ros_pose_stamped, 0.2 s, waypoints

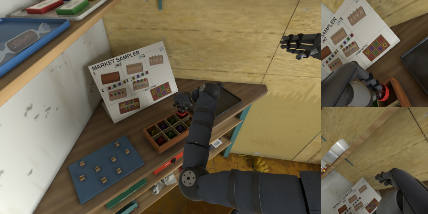R 440 3 418, 52 84 -19, 85 -53 0, 96, tips 15 -12 123, 21 106 124, 4 106 125, -13 107 122, -28 104 102. L 626 276 89, 8 12 -99, -97 -23 -11, 0, tips 15 -41 125, 24 -52 126, 7 -52 126, -10 -41 61, -21 -40 56. Camera 125 591 693, 65 -26 -71, -41 -91 -3
right_pose: {position: {x: 0.4401, y: 0.0033, z: 0.4178}, orientation: {x: -0.675, y: -0.375, z: -0.554, w: 0.311}}
right_gripper: {position: 0.0960}
right_thumb: {thumb_x: 0.0150, thumb_y: -0.0120, thumb_z: 0.1231}
right_index: {index_x: 0.0211, index_y: 0.1056, index_z: 0.1242}
right_middle: {middle_x: 0.0040, middle_y: 0.1063, middle_z: 0.1253}
right_ring: {ring_x: -0.0125, ring_y: 0.1067, ring_z: 0.1216}
right_little: {little_x: -0.0281, little_y: 0.1044, little_z: 0.1022}
left_pose: {position: {x: 0.6259, y: 0.2759, z: 0.0890}, orientation: {x: -0.783, y: 0.618, z: 0.004, w: 0.072}}
left_gripper: {position: 0.0000}
left_thumb: {thumb_x: 0.0150, thumb_y: -0.0406, thumb_z: 0.1248}
left_index: {index_x: 0.0238, index_y: -0.0522, index_z: 0.1262}
left_middle: {middle_x: 0.0068, middle_y: -0.0524, middle_z: 0.1261}
left_ring: {ring_x: -0.0096, ring_y: -0.0413, ring_z: 0.0614}
left_little: {little_x: -0.0212, little_y: -0.0403, little_z: 0.0555}

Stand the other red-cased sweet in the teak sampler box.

right_pose: {position: {x: 0.4399, y: 0.0035, z: 0.4180}, orientation: {x: -0.675, y: -0.375, z: -0.554, w: 0.311}}
left_pose: {position: {x: 0.6251, y: 0.2754, z: 0.0879}, orientation: {x: -0.783, y: 0.618, z: 0.005, w: 0.072}}
left_gripper: {position: 0.0006}
left_thumb: {thumb_x: 0.0152, thumb_y: -0.0467, thumb_z: 0.1230}
left_index: {index_x: 0.0228, index_y: -0.0487, index_z: 0.1250}
left_middle: {middle_x: 0.0065, middle_y: -0.0495, middle_z: 0.1247}
left_ring: {ring_x: -0.0105, ring_y: -0.0406, ring_z: 0.0620}
left_little: {little_x: -0.0208, little_y: -0.0403, little_z: 0.0555}
